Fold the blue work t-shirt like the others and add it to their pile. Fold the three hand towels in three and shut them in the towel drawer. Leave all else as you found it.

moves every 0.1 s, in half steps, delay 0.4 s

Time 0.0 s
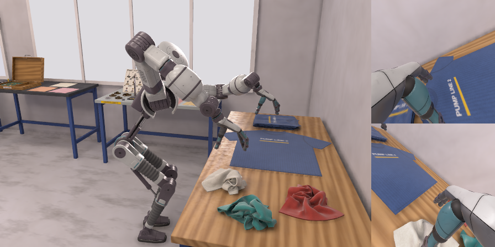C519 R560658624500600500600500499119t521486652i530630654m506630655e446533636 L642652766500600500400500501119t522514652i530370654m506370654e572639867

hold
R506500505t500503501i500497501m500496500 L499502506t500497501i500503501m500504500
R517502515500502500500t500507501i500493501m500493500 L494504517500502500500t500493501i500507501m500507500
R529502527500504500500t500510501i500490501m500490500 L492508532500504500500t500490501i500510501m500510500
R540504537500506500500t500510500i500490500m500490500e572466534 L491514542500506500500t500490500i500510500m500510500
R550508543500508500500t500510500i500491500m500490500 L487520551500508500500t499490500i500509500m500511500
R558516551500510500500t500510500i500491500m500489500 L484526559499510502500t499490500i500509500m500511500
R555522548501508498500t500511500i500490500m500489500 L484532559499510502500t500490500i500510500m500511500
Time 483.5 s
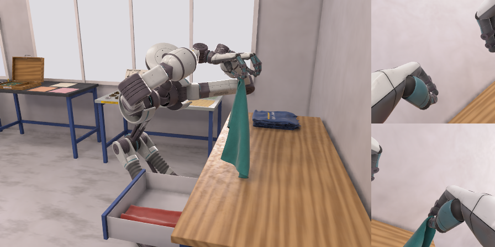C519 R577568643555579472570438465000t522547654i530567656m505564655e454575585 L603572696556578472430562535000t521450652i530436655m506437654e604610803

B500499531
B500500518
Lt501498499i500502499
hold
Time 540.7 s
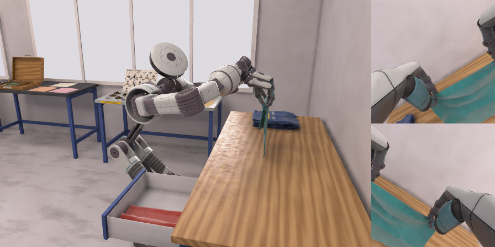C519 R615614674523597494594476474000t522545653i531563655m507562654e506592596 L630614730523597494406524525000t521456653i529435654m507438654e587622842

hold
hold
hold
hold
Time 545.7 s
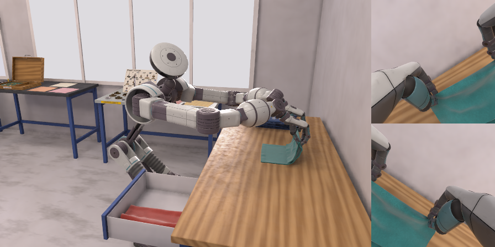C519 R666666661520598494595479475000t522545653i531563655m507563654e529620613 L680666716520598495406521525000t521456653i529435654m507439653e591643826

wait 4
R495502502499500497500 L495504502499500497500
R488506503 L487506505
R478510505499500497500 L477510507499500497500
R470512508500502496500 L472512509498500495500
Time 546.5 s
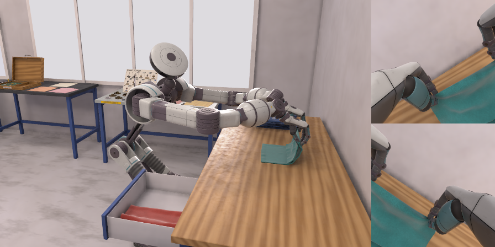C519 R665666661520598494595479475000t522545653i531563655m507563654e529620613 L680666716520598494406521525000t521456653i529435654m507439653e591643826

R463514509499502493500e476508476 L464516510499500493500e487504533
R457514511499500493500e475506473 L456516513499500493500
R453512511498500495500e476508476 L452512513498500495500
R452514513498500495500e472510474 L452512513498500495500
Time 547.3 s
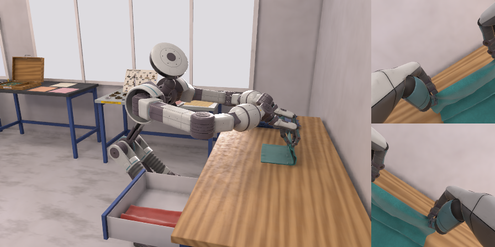C519 R653670664528596492592471475000t522545653i531563655m507563654e522623605 L668670719528596492407529525000t521456653i529435654m507438654e586646836

R453516511499500497500e478504481 L455514512
R453516511 L455516512501500498500
R455518512500500500500 L455518512
R457520511498500499500 L456520510498500499500
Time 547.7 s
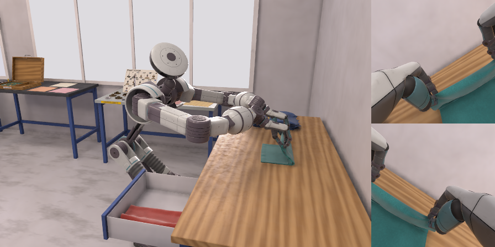C519 R641674667532595492591467475000t522545653i531563655m506562654e515627599 L656674723532594491409533524000t521456653i529435655m507438654e581649845

R459522512 L460522510e485502522
R462526511500500500500 L462526511500500500500
R463530509e486512491 L463530509
R465532508 L465532508
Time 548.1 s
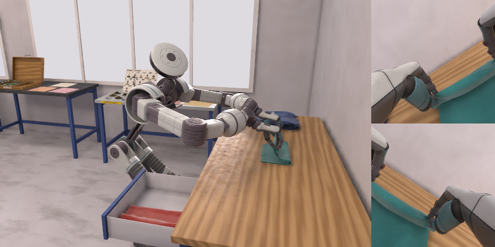C519 R631677670533594491591466475000t522545653i531563655m506562655e511629596 L646678725533594491409535524000t521456653i529435655m507438654e578651850

R470530508 L470530508
R475530506 L474530508
R480526506 L480526506
R485520504 L483522503
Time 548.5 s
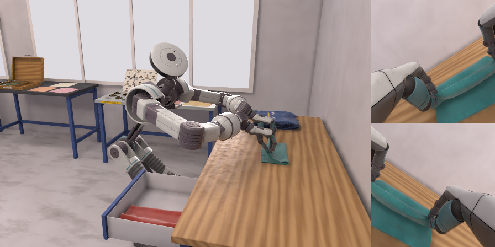C519 R624683672534594491591465476000t522545653i531563655m506562655e508632594 L639683727534594490409535524000t521456653i529435655m507438654e576651853

R488518503 L488516503
R490514502 L492512503
Re500496500 L495508502
hold
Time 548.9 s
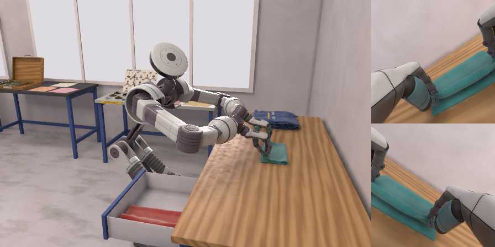C519 R619689673533594491591465475000t522545653i531563655m506562655e505637593 L633689729533594490409535524000t521456653i529435655m507438654e573654855

L500500500
hold
Rt504536485i498476489 Lt505464485
Rt502524490i498488494m500498496 Lt503476491i500512495m499500498
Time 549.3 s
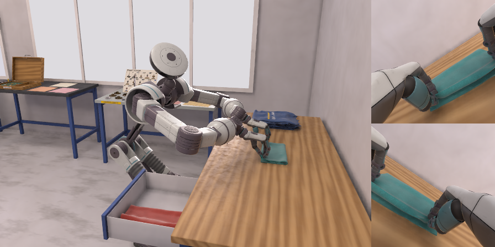C519 R617691673533594491591465475000t522545653i531563655m506562655e505637593 L632691729533594491409535524000t521456653i529435655m507438654e572655856

Rt500498498i500510500m499514500 Lt501501498i501489500m499486500
Rt500481500i500525500m500529502 Lt500517500i500477500m499473501
Rt500477501i501525500m500524501 Lt500522501i500479500m500475501
Ri500519500m500515500 Lt500518501i500482500m500484501
Rt500493500i500507499m500504499 Lt500507500i500493500m500495500
Rt500499500i500501500 Lt500501500
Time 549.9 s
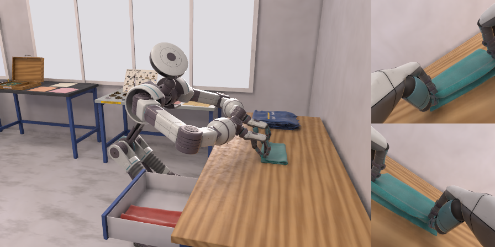C519 R617691673533594491591466475005t521545652i530569655m506572654e505637593 L632691729533594491409535524007t521456652i530429655m506429653e572655856

Lt500499500
hold
hold
R497498501 L497498501
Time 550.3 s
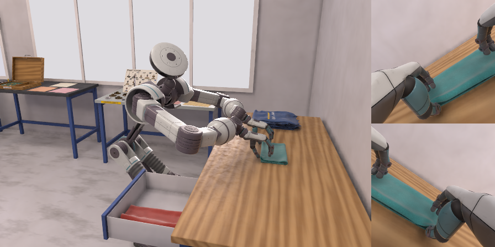C519 R617691673533594491591466475047t521524653i530592655m506592655e505637593 L632691729533594491409535524047t521476653i530408655m506409654e572655856

R495496502 L495496502
R493496501 L495496502
R493496501 L495496502
R495496502 L495496502
R495496502 L493494501
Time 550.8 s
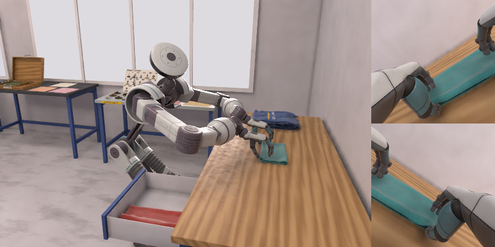C519 R617690674533594491591466475047t521524654i530591655m506592655e505637593 L632691729533594491409535524046t521475653i530408655m506409654e572654856

R494496504 L493494501
R492494503 L495496502
R493494501 L495496502
R495496502 L493496501
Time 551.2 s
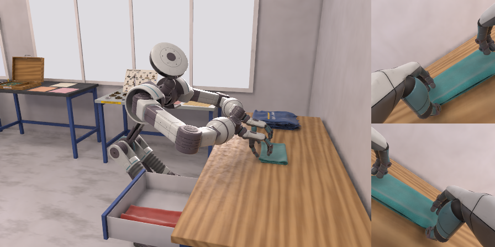C519 R615689674533594491591466475047t521524654i530591655m506592655e504637592 L630690729533594491409535524046t521475653i530408655m506409654e572654857

R495496502 L493494501
R495496502 L495496502
L497498501
R498500499
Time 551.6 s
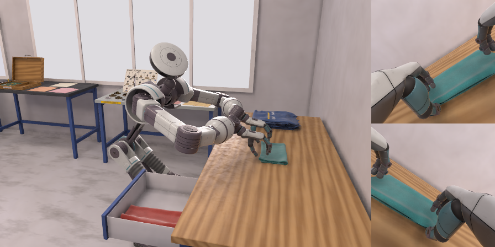C519 R614688674533594491591465475047t521524654i530591655m506592655e504636592 L629689730533594491409535524046t521475653i530408655m506409654e572654857

hold
hold
R500490500501500503500 L500490500501500503500e505488498
R502480501501500507500 L501480498502500505500
R504470500502500510500 L503470499504500511500
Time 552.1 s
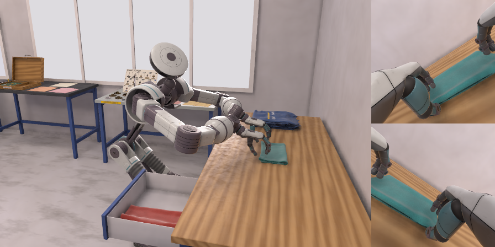C519 R613688675533594491591466475047t521524654i530591655m506592655e504636592 L628688730533594491409535524046t521475653i530408655m506409654e571654857

R507468499503500512500e512462503 L507468499505502513500
R513474495504500515500e512464503 L515472496504500515500
R520482494506500516500 L520482494504500515500
R535488492504500515500 L535488487504500515500
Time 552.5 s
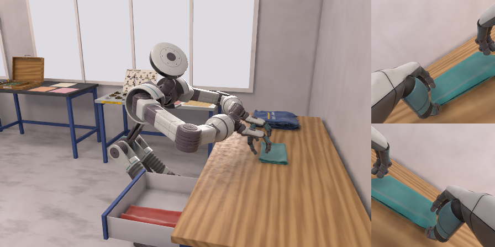C519 R613684675529595492592470475047t521524654i530591655m506592655e505633592 L628684730529595492408530524046t521475653i530408655m506409654e573651856

R547492489504500515500 L546492482504500515500
R557496487504500515500e531484523 L556494480505500513500e528492458
R561498487503500512500e532484526 L560496480505500513500e528490460
R560496486503500512500e532488526 L557496482503500512500e525492461
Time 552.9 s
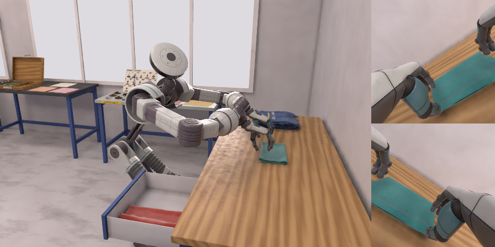C519 R617680674518598495595481474047t521524654i530591655m506592655e508627594 L632680729518598495405519526046t521475653i530408655m506409654e577648852

R555498486503500512500e530492525 L553500485503500512500
R550504488503500512500e529496527 L551506486503500512500
R545514488503500512500e526502525 L545512488503500512500
R538520489504500511500e526506525 L540518490502500510500
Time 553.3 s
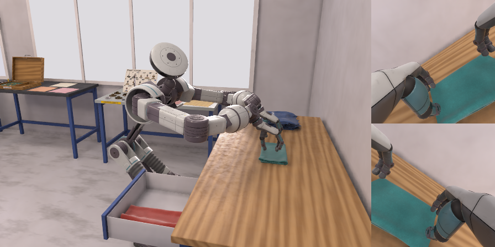C519 R630679671507600498596493474047t521524654i530591655m506592655e516624599 L644679724507600499404507526046t521475653i530408655m506409654e583647843

R533522491503500508500e521508521 L535522492502498510500
R528518493501500507500 L528520493503498508500
R522518495501500507500 L520518494502500505500
R518514495 L515514496500500504500
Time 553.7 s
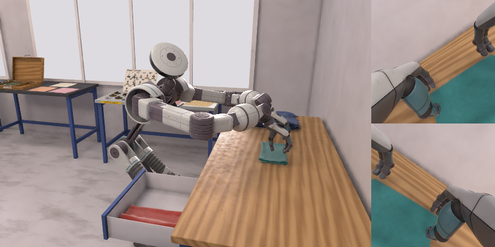C519 R639682668496600501597504474047t521524654i530591655m506592655e522624606 L654682721497600501404497526046t521475653i530408655m506409654e587647834

R510510498501500503500 L512510499
R504504500 L505506498500500500500
L501502498
R501500498
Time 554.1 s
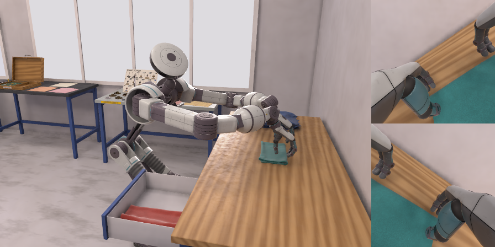C519 R644686667491600502596509474047t521524654i530591655m506592655e526625609 L658685720492600503404491526046t521475653i530408655m506409654e589648830

hold
hold
hold
R500504500 L500504500
R500508500 L500506500
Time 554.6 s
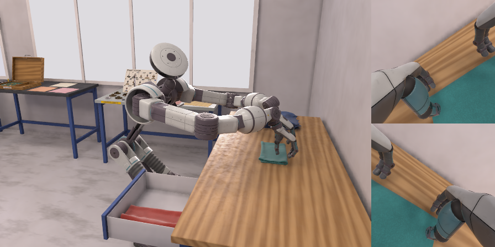C519 R645687667491600502596510474047t521524654i530591655m506592655e527626610 L659687720491600503404491526046t521475653i530408655m506409654e589648829

R500512500 L499510502
R500514500 L499514502
R498516499 L500518500
R500516500 L500516500
R500514500 L500514500
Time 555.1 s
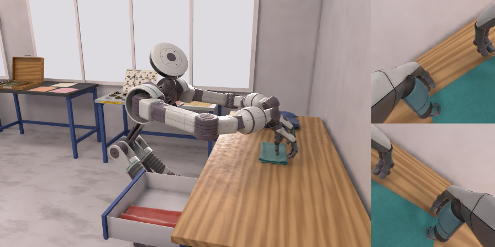C519 R645688667491600502596510474047t521524654i530591655m506592655e527627610 L659688720491600503404491526046t521475653i530408655m506409654e589649829

R500512500501500498500 L500512500
R500508500 L500510500
R500506500 L500506500
hold
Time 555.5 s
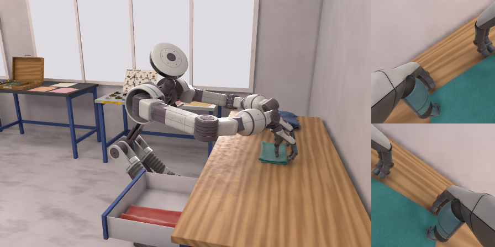C519 R645691666490600502596510474047t521524654i530591655m506592655e527629610 L659691720491600503404491526046t521475653i530408655m506409654e588650829

hold
hold
hold
hold
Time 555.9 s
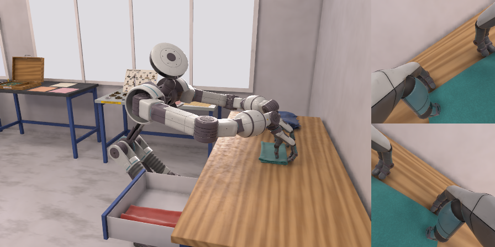C519 R645693666491600503596509474047t521524654i530591655m506592655e526630610 L659693720491600503404491526046t521475653i530408655m506409654e588651830

R500502500i500500499 L500502500
R500506500 L499506502
L499508502
R500506500 L500508500
R498506499 L500508500
R498506499 L498508499
R500504500i500500501 L498508499
